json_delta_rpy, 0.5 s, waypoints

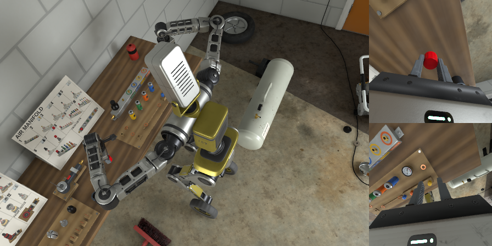R 370 -346 958, 0 0 -100, -33 -94 0, 33. L 377 314 882, 0 0 -100, -77 64 0, 33. Base. Camera -395 591 2234, 32 -40 -86, -88 -46 -12

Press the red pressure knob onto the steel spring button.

{"right": {"position": {"x": -0.1, "y": 0.0, "z": 0.7}, "rotation": {"roll": 0.1, "pitch": -0.1, "yaw": 0.0}}, "left": {"position": {"x": 87.9, "y": -164.1, "z": 49.6}, "rotation": {"roll": -0.3, "pitch": 0.3, "yaw": 12.7}, "grip": 0.21}}
